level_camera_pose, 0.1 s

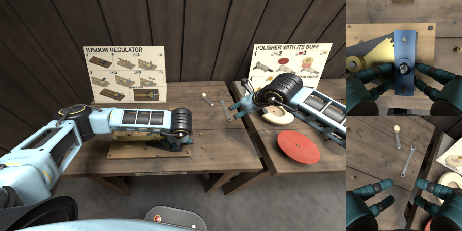R 291 426 390, 0 87 49, 88 -23 41, 37, tips 19 -26 111, 19 27 111, -19 26 110, -19 -26 110. L 10 535 293, -6 97 25, 100 5 3, 40, tips 19 28 112, 19 -28 112, -19 -29 113, -19 28 112. Base. Camera 1370, 0 77 63, 100 0 0
R573607347500587549588477541037t500500500i500500500m500500500r500500500 L503634323494597525600505503040t500500500i500500500m500500500r500500500 B500500500

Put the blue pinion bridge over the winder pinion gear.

R573607347500587549588477541036t500499500i500501500 L503631323494597526600505503040t500501500m500498501
